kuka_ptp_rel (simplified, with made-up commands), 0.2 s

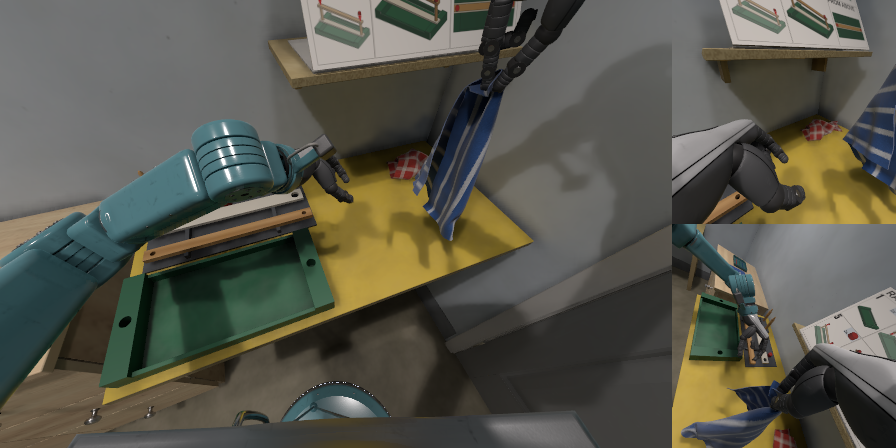R joints 103 45 -42 94 102 -102 -6, 491 -212 373, 0 0 -100, 47 88 0, 0, tips 14 40 125, 16 53 126, 6 45 63. L joints 74 26 -60 125 38 -81 100, 496 -32 192, 4 -64 -77, -100 -6 0, 23, tips 15 -20 124, 15 -74 126, 6 -44 74. Torso joints 215. Base. Head -2 52. Camera 183 -2 481, 62 -2 -79, -4 -100 0

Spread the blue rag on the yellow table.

R: PTP_REL {A1 0.26, A2 0.79, A3 -0.44, A4 2.15, A5 -1.94, A6 0.81, A7 5.02}
L: PTP_REL {A1 0.33, A2 -1.71, A3 -0.34, A4 0.12, A5 -2.16, A6 -2.02, A7 2.36}
L: GRIP(24.2)
